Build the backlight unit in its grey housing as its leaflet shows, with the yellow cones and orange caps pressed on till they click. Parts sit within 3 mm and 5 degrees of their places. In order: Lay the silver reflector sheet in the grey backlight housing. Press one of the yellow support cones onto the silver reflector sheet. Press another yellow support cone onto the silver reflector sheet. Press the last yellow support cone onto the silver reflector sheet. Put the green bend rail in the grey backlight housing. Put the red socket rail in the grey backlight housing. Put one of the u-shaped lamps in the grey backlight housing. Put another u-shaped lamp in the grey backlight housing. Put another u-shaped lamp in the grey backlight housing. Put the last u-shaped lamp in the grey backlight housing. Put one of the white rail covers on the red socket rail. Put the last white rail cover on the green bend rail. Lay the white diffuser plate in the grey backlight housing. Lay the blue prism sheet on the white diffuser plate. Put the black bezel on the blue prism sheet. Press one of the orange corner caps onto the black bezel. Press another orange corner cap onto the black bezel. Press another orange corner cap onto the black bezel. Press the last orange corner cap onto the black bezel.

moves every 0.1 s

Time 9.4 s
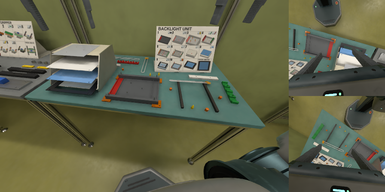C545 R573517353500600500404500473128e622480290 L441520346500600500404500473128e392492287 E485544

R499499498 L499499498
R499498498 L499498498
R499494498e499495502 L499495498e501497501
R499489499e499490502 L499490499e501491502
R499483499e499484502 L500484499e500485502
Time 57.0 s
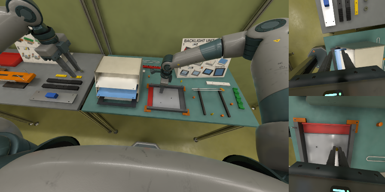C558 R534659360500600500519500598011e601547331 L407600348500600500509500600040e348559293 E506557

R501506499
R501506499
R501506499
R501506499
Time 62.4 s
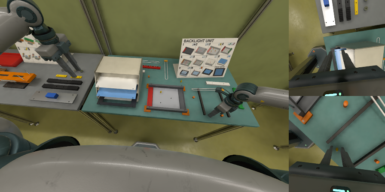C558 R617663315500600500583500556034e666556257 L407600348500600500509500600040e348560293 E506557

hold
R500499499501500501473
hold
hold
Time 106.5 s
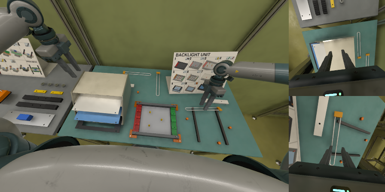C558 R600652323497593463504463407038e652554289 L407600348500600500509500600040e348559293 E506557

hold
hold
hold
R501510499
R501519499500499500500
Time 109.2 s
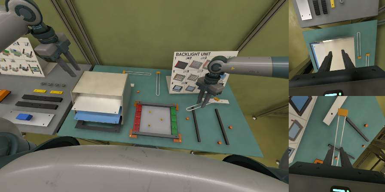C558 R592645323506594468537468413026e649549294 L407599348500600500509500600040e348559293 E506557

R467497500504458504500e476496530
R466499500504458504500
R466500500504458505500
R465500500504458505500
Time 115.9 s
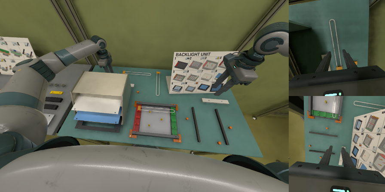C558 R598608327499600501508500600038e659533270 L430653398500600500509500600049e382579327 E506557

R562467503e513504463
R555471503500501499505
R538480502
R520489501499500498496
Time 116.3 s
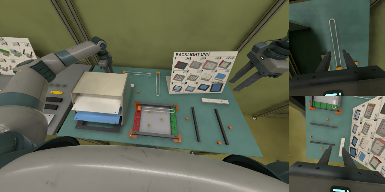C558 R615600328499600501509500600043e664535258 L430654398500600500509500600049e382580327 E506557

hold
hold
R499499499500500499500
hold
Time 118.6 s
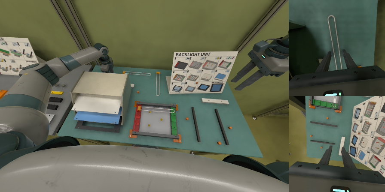C558 R615600328500600500509500600039e664535258 L430663397500600500509500600049e383584326 E506557

hold
L499499499500500500473
hold
hold
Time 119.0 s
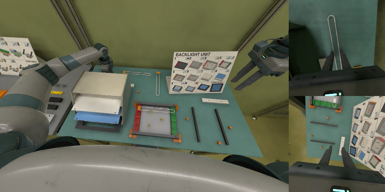C558 R615600328500600500509500600039e664535258 L430663397500600500509500600026e383584326 E506557

L500499499
hold
L500499499500500499495
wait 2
L499499499500500500500
hold
L499497499
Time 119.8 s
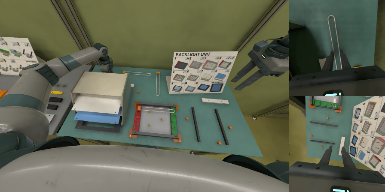C558 R615600328500600500509500600039e664535258 L430663397500600500509500600026e383585326 E506557

L500483499
L500465499
L500445499
L500434498500501500500e494469505
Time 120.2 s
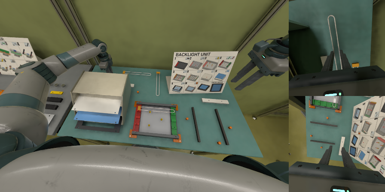C558 R615600328500600500509500600039e664535258 L430655397500600500509500600026e381581326 E506557

L502428496500503500500
L505426493499505500500
L509427488499509500500
L514428483499513500500
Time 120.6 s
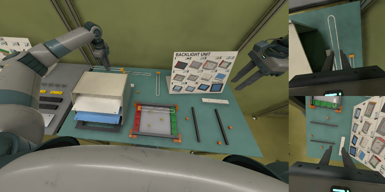C558 R615600328500600500509500600039e664535258 L431631396500600500514500599026e379570328 E506557

L519432476500518500500
L524436470500523500500e503470506
L530443464500528500500e501463504
L534448459499532500500e503461505
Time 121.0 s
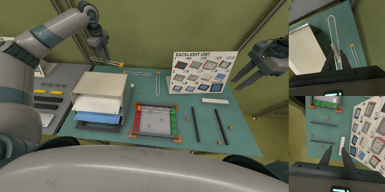C558 R615600328500600500509500600039e664535258 L439610387500600501536499593026e378560329 E506557

Re499499503 L538455454499536500500e505460504
R499498499 L541460450499539500500e508463505
L543466448499541500500e511464506
L544469447499542500500e516467508
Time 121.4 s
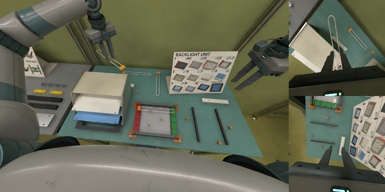C558 R615600328500600500509500600039e664534258 L452596373499600501571499570026e380547330 E506557

L545474446499543500500
L546480445499544500500
L546490445499546500500
L546501446499546500500
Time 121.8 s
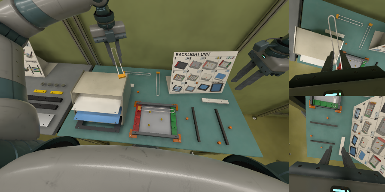C558 R615599328500600500509500600039e663534259 L466589356499600502596500529026e387540334 E506557

L544515447499547500500
L543526449499546499500e534515519
L540537452499546499500
R499499499 L537544454499544499500
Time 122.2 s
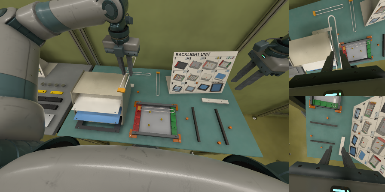C558 R615599328500600500509500600039e663534259 L479594341499600502599501483026e397544340 E506557

L535549456499543499500
L535550457499542499500
L535551457499542499500
L535551457500542499500
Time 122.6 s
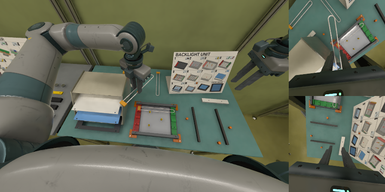C558 R615600328500600500509500600039e663534259 L491610327500600501579500438026e411555345 E506557

L534551457500542499500
L534551458500542499500
L534550458500542499500
L534550458500541499500
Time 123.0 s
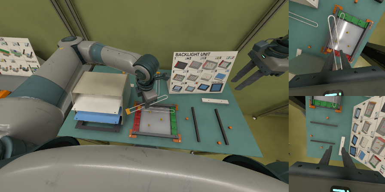C558 R615600328500600500509500600039e663534259 L504629313500600500536500407026e427568348 E506557

L532551461500539499500
L528551465500534499500
L519550475500524499500
L510544485500514499500
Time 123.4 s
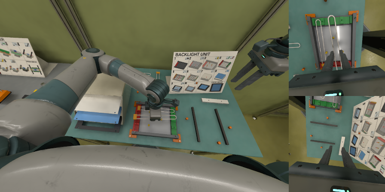C558 R615600328500600500509500600039e663534259 L514646301501600500497500400026e442580347 E506557

L503530493
hold
hold
hold
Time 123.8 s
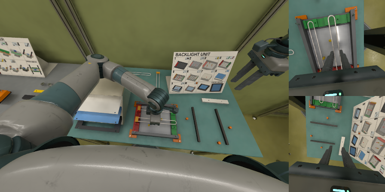C558 R615600329500600500509500600039e663534259 L515654300501600500491500400026e443585345 E506557

hold
L499501499
L499503499500500501500
L499505499
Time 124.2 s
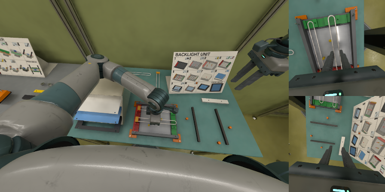C558 R615600329500600500509500600039e663534259 L515654300501600500492500400026e443585345 E506557

L499506499
L499506499
L499507499
L499507499501500500500
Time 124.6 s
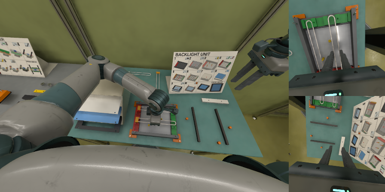C558 R615600329500600500509500600039e663534259 L515657300500600500491500400026e443587345 E506557

L499507499
L500506499
L499506499
L499506499
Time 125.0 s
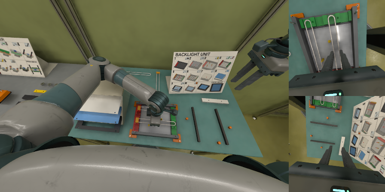C558 R615600329500600500509500600039e663534259 L515659300500600500492500400026e443588344 E506557

L499507500
L499506500
hold
hold
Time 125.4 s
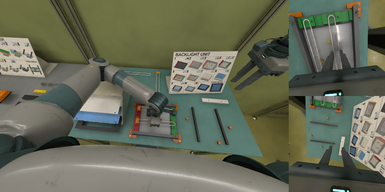C558 R615600329500600500509500600039e663534259 L515661300501600500491500400026e443589344 E506557

hold
L499500499500500500514
L499500499500500500504
L499500499
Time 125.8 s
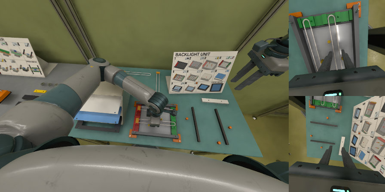C558 R615600329500600500509500600039e663534259 L515661300501600500491500400035e443589344 E506557

hold
L499491499
L499475499
L497461507500494500500
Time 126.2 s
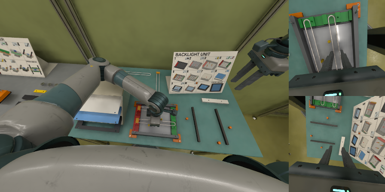C558 R615600329500600500509500600039e663534259 L515659300501600500492500400030e443588344 E506557

L492454521500484500500
L487461536500472500503
L483475548500462500500
L481489554500456501500e457496499
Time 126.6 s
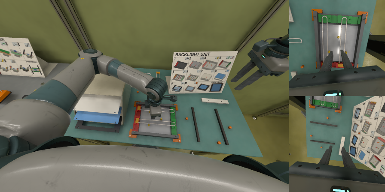C558 R615600329500600500509500600039e663534259 L512646309501600500516500401033e436579347 E506557

L480497558500454501500
L481499558500454500503
L481499559500454500500
L480499558501453500500
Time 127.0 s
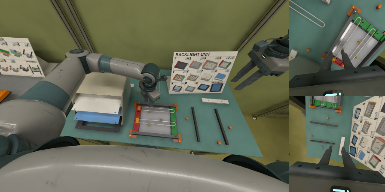C558 R615600328500600500509500600039e663534259 L506646328500600499564500423036e423579345 E506557

L480499559501453500500
L480500558501453500504
L480499559501454500500
L480500558501454500500
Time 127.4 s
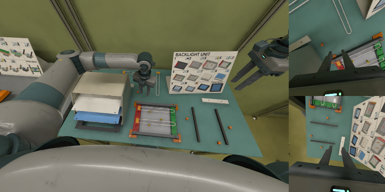C558 R615600328500600500509500600039e663534259 L500646347500600499594500466040e415579343 E506557

L481499559501454500500
L480499558501454500503
L480499559501453500500
L480499558501453500500
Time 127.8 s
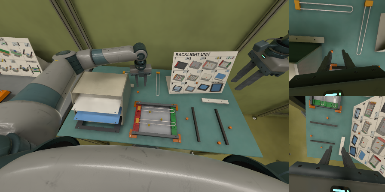C558 R615600328500600500509500600039e663534258 L494646367500600499598500518043e412579343 E506557

L481499558501453500500
L481499558501454500503
L481499558501454500500
L481500558501454500500
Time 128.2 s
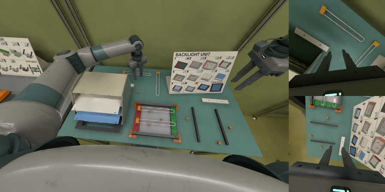C558 R615600328500600500509500600039e663534258 L488646386500600499576500565046e414579343 E506557

L481499559501454500500e520494506
L481501558501454500503
L481503558501454500500
L484511548501461500500
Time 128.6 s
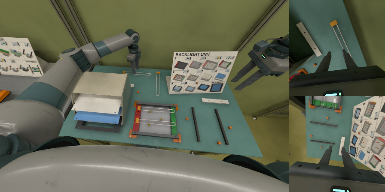C558 R615600328500600500509500600039e663534258 L482646405501600499532501595049e421577345 E506557

L489523533501474501500
L494527516501487501500
L498520506502495501500
hold
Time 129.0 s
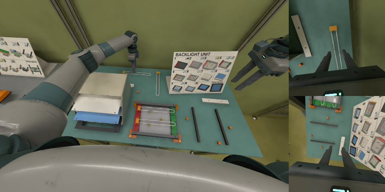C558 R615600328500600500509500600039e663534258 L479653414500600499509501600049e428580345 E506557

hold
hold
hold
L499509498
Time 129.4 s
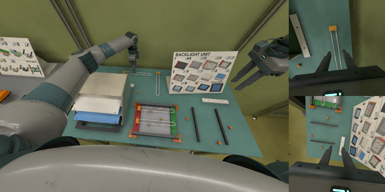C558 R615600328500600500509500600039e663534258 L479654414500600500509500600049e428580345 E506557

L500519497
L500526497
L500525498
L500517498
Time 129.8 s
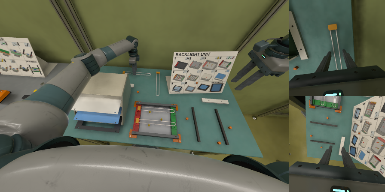C558 R615600328500600500509500600039e663534258 L479661414500600500509500600049e429584345 E506557

hold
hold
L499499499500500500473
hold
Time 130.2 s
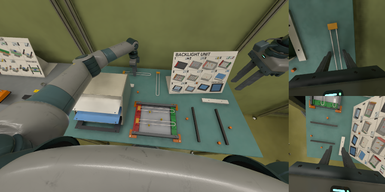C558 R615600328500600500509500600039e663534258 L479663413500600500509500600040e430585344 E506557

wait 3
L499499499500500500495
hold
hold
L499484499
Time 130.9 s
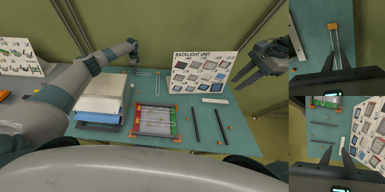C558 R615600328500600500509500600039e663534258 L479663414500600500509500600026e430585344 E506557

L500469497
L506452489e488478504
L513448477500500499500e485478504
L523457462e486486502
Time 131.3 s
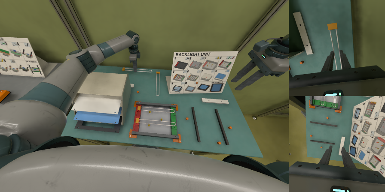C558 R615600328500600500509500600039e663534258 L481651411500600501509499600026e426580345 E506557

L530471451e490495500
L536484443
L539490440
L540493438
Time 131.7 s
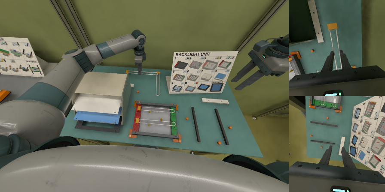C558 R615599328500600500509500600039e663534258 L494643393500600501509499600026e422579345 E506557

L540494438
L539495438
L539495438
L536495436
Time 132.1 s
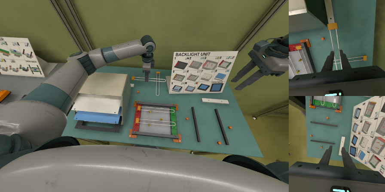C558 R615599328500600500509500600039e663534258 L507642373500600501509499600026e425582345 E506557

L533494435e519507500
L527494433499500499500
L521493431
L514492429e511494503
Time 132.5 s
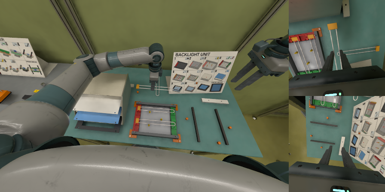C558 R615600328500600500509500600039e663534259 L516640352501600501509499600026e430585345 E506557

L508492428e509491504
L502491428e510490504
L499493427e511489504
L496498430e512493503
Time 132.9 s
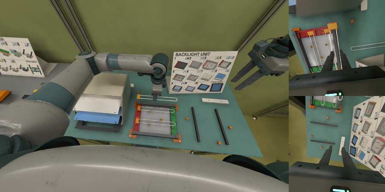C558 R615600328500600500509500600039e663534259 L517638332502600501509499600026e433582346 E506557

L495508435
L495523448
L497535462
L497541478
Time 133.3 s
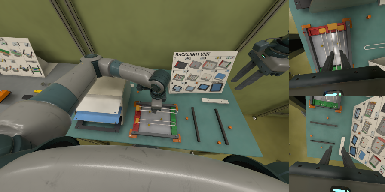C558 R615599329500600500509500600039e663534259 L516643314501600500509499600026e437585345 E506557

L498540489
L498528496
hold
L499504499
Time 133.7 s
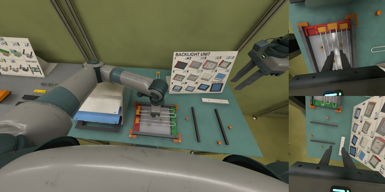C558 R615599328500600500509500600039e663534259 L516654311501600500509500600026e437592343 E506557

hold
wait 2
L499500499
L499503499
L499505499
